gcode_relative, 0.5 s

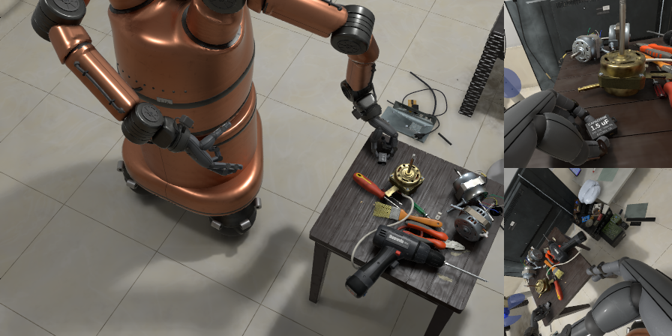R 318 343 348, -85 49 -21, 47 49 -74, 81, tips 12 -11 103, 20 89 104, 5 89 105, -8 34 55. L -79 603 10, 60 19 -78, 30 -95 0, 11, tips 15 -22 103, 14 -55 104, 5 -36 59, -8 -34 53. Camera 1039 821 1460, -50 -30 -81, -48 88 -2

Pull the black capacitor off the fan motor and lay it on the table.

T1 G91 G1 X-0.4 Y-0.6 Z0.5
T2 G91 G1 X-14.4 Y-6.4 Z33.6 A0.0 B0.0 C0.0 S13.0
T2 M100 (thumb) 0.0 8.5 1.8
T2 M100 (index) -0.8 -7.4 2.6
T2 M100 (middle) 0.0 -0.2 -1.0
T2 M100 (ring) 0.0 0.0 1.0
